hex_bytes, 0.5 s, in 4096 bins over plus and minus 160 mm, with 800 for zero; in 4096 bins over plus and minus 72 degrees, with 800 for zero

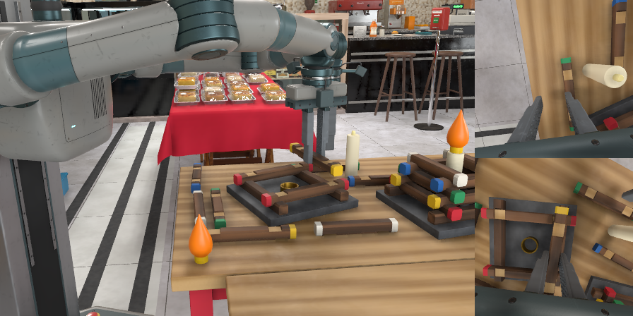R 169 317 1008, 0 100 0, 93 0 37, 21. L 236 345 1217, 0 100 0, 11 0 -99, 46. Base. Camera 1213, -1 30 95, 100 2 0

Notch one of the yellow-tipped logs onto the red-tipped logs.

81D80988F8047F57D6FFF800800800800800800A3B800800800
